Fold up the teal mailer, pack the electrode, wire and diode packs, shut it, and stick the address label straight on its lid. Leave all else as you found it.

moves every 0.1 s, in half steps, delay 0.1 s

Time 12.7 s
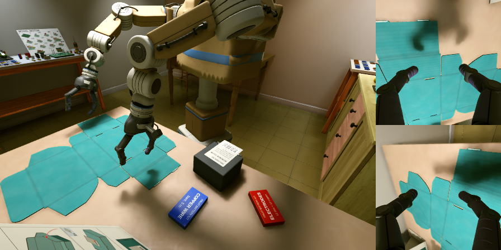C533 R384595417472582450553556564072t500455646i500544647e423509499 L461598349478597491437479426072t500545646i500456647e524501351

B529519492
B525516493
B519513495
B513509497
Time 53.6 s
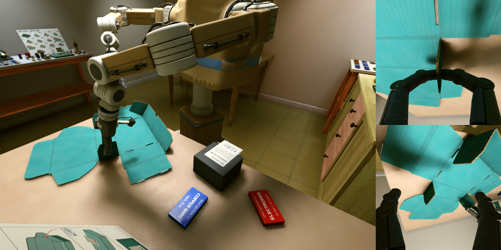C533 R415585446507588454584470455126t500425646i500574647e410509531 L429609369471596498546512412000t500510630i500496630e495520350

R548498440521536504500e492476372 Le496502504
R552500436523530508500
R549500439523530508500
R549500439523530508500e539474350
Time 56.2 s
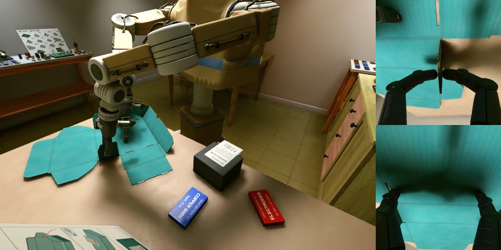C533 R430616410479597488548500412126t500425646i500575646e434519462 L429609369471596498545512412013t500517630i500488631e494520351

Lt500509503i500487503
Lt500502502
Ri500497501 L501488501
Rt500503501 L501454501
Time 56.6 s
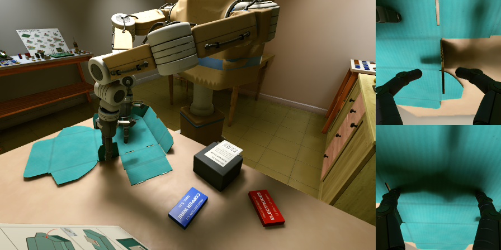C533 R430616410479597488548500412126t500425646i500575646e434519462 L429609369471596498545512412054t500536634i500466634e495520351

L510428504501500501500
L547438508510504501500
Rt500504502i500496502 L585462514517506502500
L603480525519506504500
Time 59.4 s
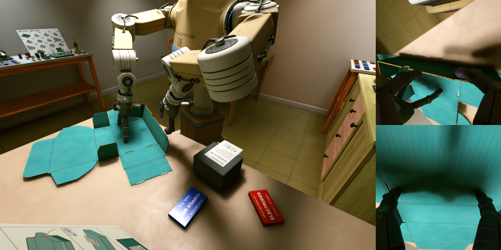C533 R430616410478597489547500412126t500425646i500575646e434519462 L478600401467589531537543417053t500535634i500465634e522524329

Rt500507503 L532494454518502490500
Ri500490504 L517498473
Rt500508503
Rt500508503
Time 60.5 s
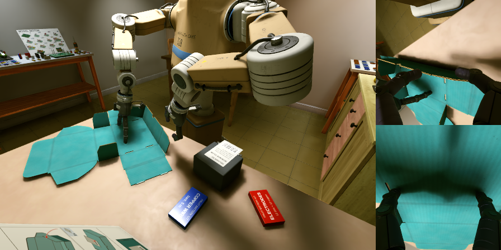C533 R430616410478597488547500412126t500425646i500575646e433519462 L486599392473586543539550423054t500535634i500465634e539522324

L500498503
Ri500488504
L496504499
Ri500487505 L490512490
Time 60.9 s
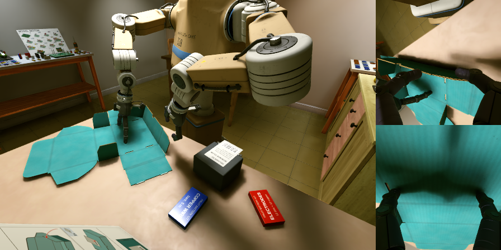C533 R430616410478597489547500412126t500425646i500575646e434519462 L485599392473586543539550423054t500535634i500465634e539522324

L490522490
L490532496
L476518491
Rt500510504i500486505 L454492476
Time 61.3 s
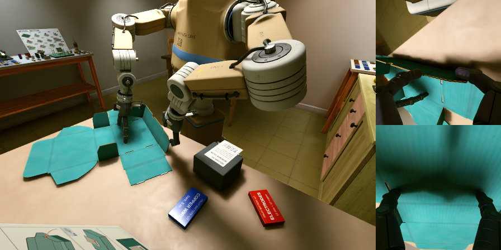C533 R430616410478597489547500412126t500425646i500575646e434519462 L483605390474586543539550423054t500535634i500465634e538525324

L434478474
L423476486e447480510
L424478508
Ri500485505 L429480532499500499500
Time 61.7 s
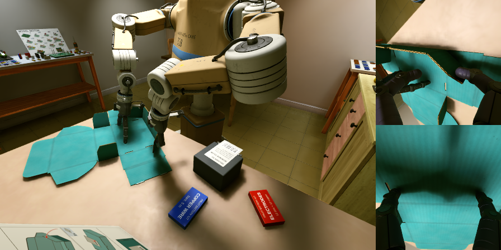C533 R430616410478597489547500412126t500425646i500575646e434519462 L471602386474586543539550423054t500536635i500465634e530523326

R503518508500498500500 L442484556
Rt500510503 L461488571
L483496580t500498499
L503504582
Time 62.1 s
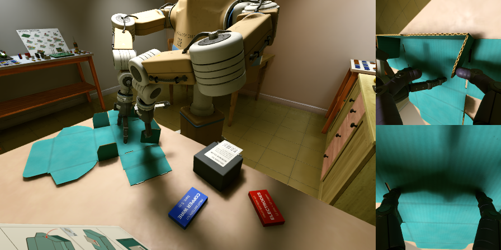C533 R430616410478597488547500412126t500425646i500575646e433519462 L458599397474587543539550423055t500537634i500465634e516522332

Ri500484505 L519512576
L530518564e481522520
L518508528e496508504
L486488474e511488488
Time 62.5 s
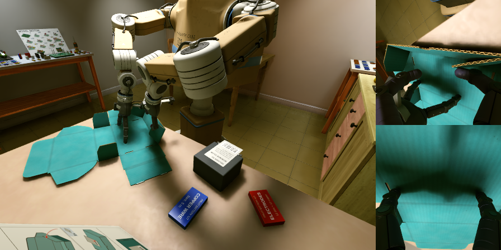C533 R430616410478597488547500412126t500425646i500575646e434519462 L462602412474587542539549422053t500535634i500465634e509527338

Ri500483505 L475480439e526478475
L482484426e533474471
L499490419t500501500
L513496419496500499500i500501498
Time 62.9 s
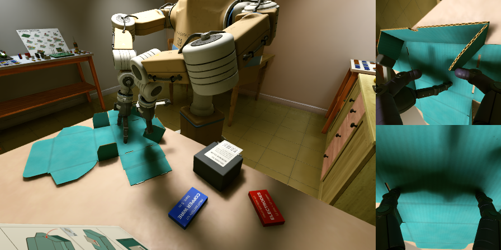C533 R430616410478597488547500412126t500425646i500575646e434519462 L458599398474587543539550423053t500535633i500465634e513523334

Ri500483505 L500496421487500499500t500489496i500512496
L469492425479498499500t500488497
L437490436474498498500i500510498
Rt500511504i500483505 L416492446473498499500t500496499
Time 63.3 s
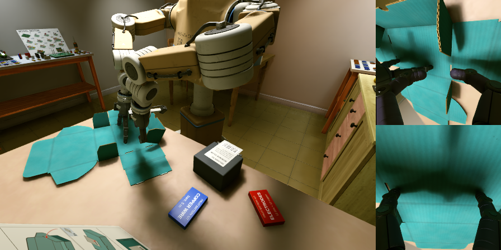C533 R430616410478597488547500412126t500425646i500575646e433519462 L455598381474591533540541418034t500525631i500475631e518519331

L407494454477498501500
L401494457480498501500
Ri500482505 L414504466484498502500t500497500i500505500
L436520478489498503500t500497500
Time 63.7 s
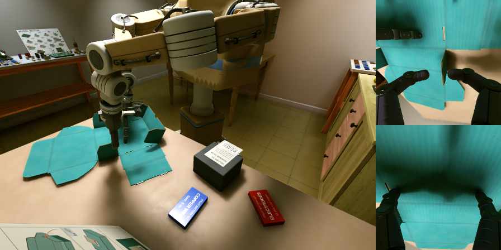C533 R430616410478597488547500412126t500425646i500575646e433519462 L435598370475595520541529413028t500523630i500478631e503514340

L459536486492498503500t500496500i500505500
Ri500482506 L476546491t500497500i500505500
L489540498t500497500i500505500
L494524500t500497500i500505500
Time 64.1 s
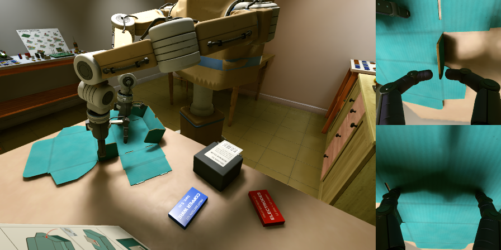C533 R430616410478597488547500412126t500425646i500575646e433519462 L427605367474595515541526413019t500519630i500484631e496518348

Rt500511504 L497508503t500496500i500505500
Lt500496500i500505500
Ri500481505 Lt500496500i500505500
Lt500496500i500505500
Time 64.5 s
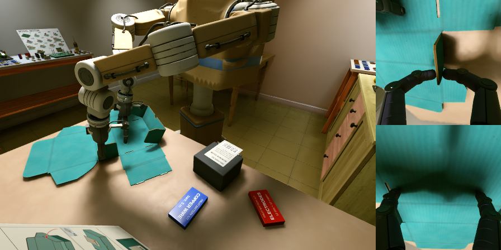C533 R430616410478597488547500412126t500425646i500575647e433519462 L426608366473595515541525413007t500514630i500490631e495520350

Lt500496500i500505500
Lt500496500
Lt500497497i500506496
Lt500491493i500516488
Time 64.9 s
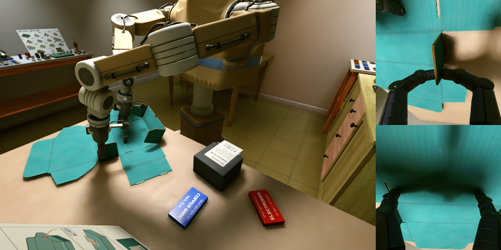C533 R430616410478597488547500412126t500424646i500574646e433519462 L426608366473595515541525413000t500510631i500494631e495520350

Lt500485488i500524479
Lt500483487i500525478
Lt500482487i500526478
hold
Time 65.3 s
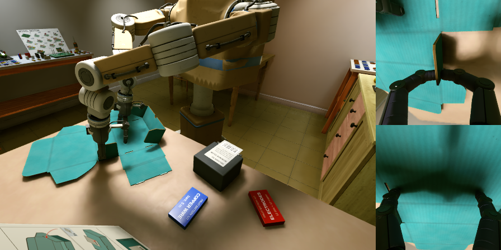C533 R430616410478597488547500412126t500424646i500574646e433519462 L426608366473595515542525413000t500510629i500495630e495520350

Ri500481506
L509490511e503486494
Rt500512504 L521478522494500500500e511480485
L534472531492500500500e512482481
R502518507 L541476533494500500500
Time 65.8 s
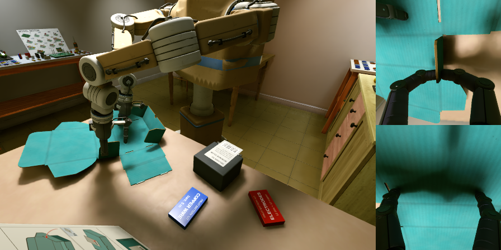C533 R430616410478597488548500412126t500424646i500574647e433519462 L429606368473595511542523412000t500510630i500496630e496518348

L544484533494500500500
L544492533494500500500
L539498534496500499500
Ri500482505 L535504530497500497500
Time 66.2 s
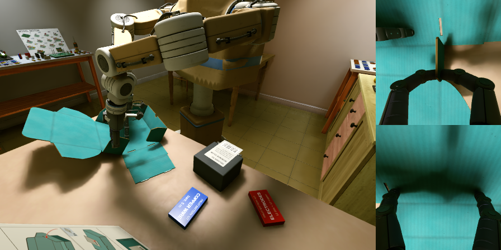C533 R430616410479597487549499413126t500424646i500573647e433519463 L437603373471596505543518411000t500510630i500496631e499516344

L526506525
Ri500483504
Ri500484504
Rt500514505 L506506511
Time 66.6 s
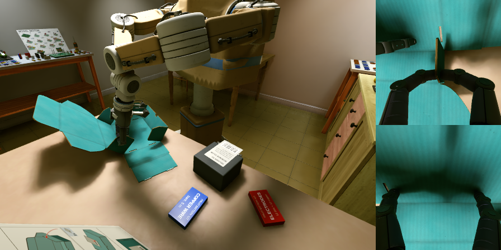C533 R430616410479597487549499413126t500423645i500572647e432519463 L440602375471596503544516411000t500510629i500495631e500516343

hold
Ri500485505
hold
R497522503506504503500i500486505
R497528503509504505500t500514505e529530481
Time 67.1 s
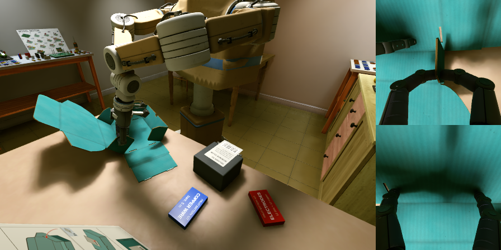C533 R430616410479597487549499413126t500424646i500573647e433519463 L441602375471596504544516412000t500510629i500495631e500516343

Re526532484
Rt500513504
hold
Rt500512504 Lt500482488i500527476
L506506511t500483489i500525478
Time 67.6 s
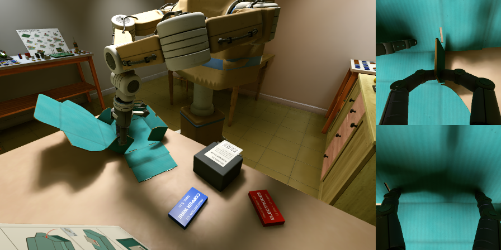C533 R430615410479597488549500413126t500425646i500574647e433520463 L441602376471596503544516411000t500510629i500495631e500516343

L522508521501496499500t500486492i500522482
Ri500485504 L538510533500488500500t500488493i500519485
L544518538499492499500t500489494i500517486
Rt500512503i500486504 L542526537496498499500t500490495i500516488
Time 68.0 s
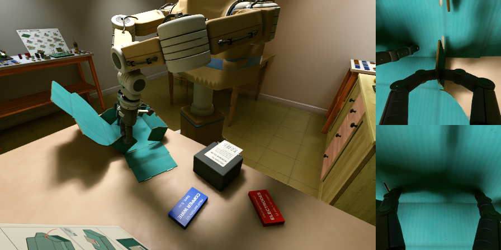C533 R430616410479597488549500413126t500425646i500574647e433520463 L445603379471596501549515414000t500510629i500495631e500517343

Rt500511503 L536532531496500499500t500491496i500515489
L528532526496500499500t500492496e489516515
L518520516i500515489
Ri500485506 L510510510t500492497i500514490
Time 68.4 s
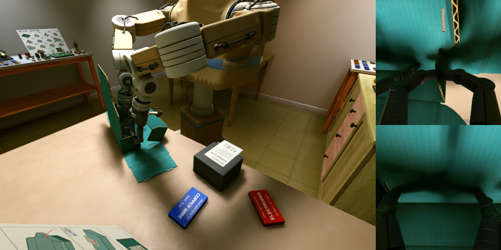C533 R430616410478597488549500413126t500425646i500574646e433520462 L451608384470595496550512414000t500511629i500495631e499520346

Li500513491
Lt500492497
R500520506507504501500 Lt500490495i500515489
R499482504507500496500 L506506505t500484491i500523481
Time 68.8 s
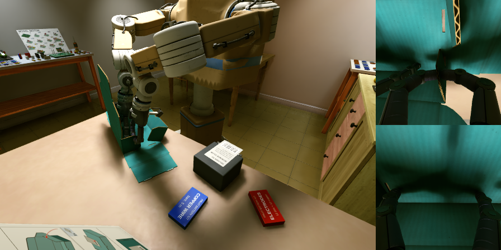C533 R430616410479597488549500413126t500426646i500574647e433520463 L451608384471595496550512414000t500511629i500495630e498520346

R497438503508496491500i500484505 L503504506t500481488i500526476
R503414506504496493500t500500501i500495501 L500502503i500526477
R510416512t500492498i500509497
R515426516500500503500t500491497i500513495
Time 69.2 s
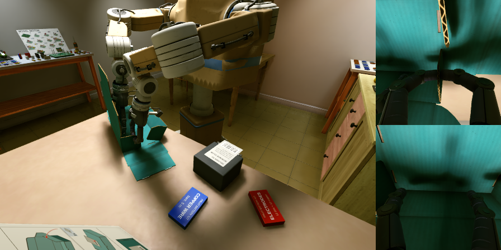C533 R430603410484598490552499414112t500433649i500561651e430514464 L451608384471596497549512414000t500510629i500495630e498520346

R515432522497500503500e489444515 Le503504497
R503440552493498499500i500506498e462442549
R491450585487496493500e434458594
R485466595481492488500e423482626 L503502503
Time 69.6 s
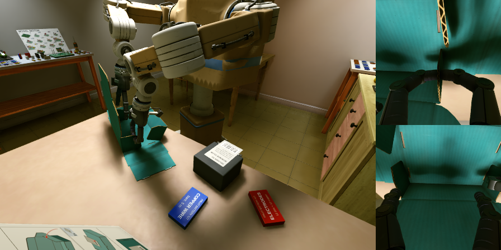C533 R432591416483598487552498415126t500426646i500573647e425502470 L451608384471596497549512414000t500509629i500495630e498520346

R483484588480488484500
R483494580480484484500
R483498577478482485500
R483498574478482485500
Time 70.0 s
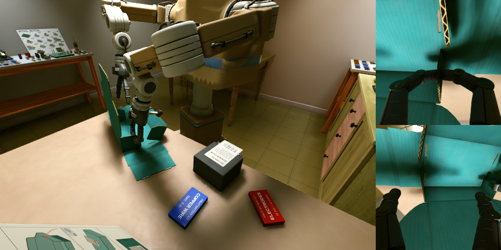C533 R429587434494596472558481421126t500425646i500574647e411501498 L451608384471596497549512414000t500509629i500495630e498519346

R483500574478484485500
R483500574477484484500
R484500570478478488500
R490500543482450513500
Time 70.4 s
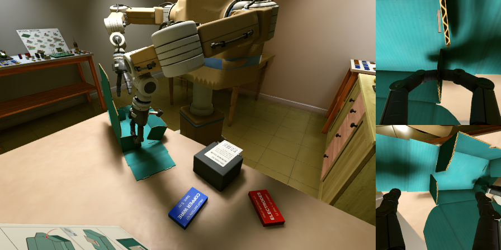C533 R425587449509589456564461434126t500425646i500574647e410508531 L451608384471596497549512414000t500509629i500495630e498519346

R496500516484422537500
R501498499486408550500
R503496497485406554500
R503498500485406554500
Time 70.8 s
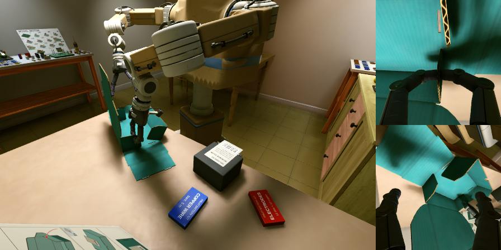C533 R423587455514586451596476487126t500425646i500574647e413510541 L451608384471596497549512414000t500509629i500495630e498519346

R501504499485412549500
R501534487478438526500
R498566479473466502500e503550500
R495584476469480490500e504562496
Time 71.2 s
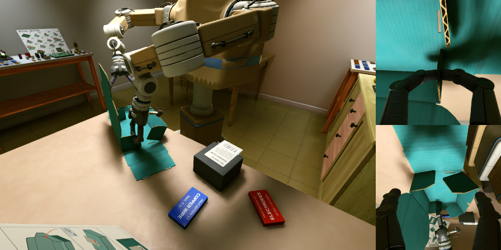C533 R423589453517584449593504537126t500425646i500574647e413512541 L451608384471596497549512414000t500509629i500495630e498519346

R494582475468484487500
R495574479471486490500
R498564482476488491500
R501538487486492495500
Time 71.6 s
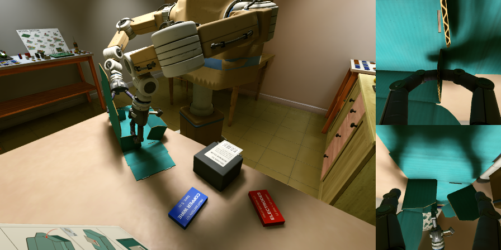C533 R422608448533568434586506550126t500425646i500574647e414525538 L451608385471596497549512414000t500509629i500495630e498520346

R503514494494498497500
hold
hold
hold
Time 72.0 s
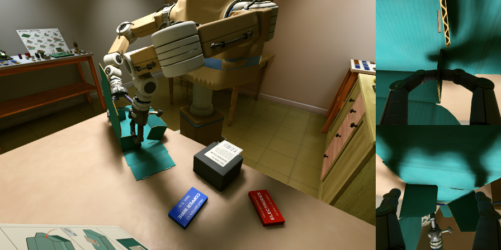C533 R422612446536564432585507552126t500425646i500574647e415530535 L451608385471596497549512414000t500509629i500495630e498520346

hold
R501498499
hold
R501498499
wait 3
Rt500495498i500504498
Rt500486492i500514492
Rt500479485i500523486
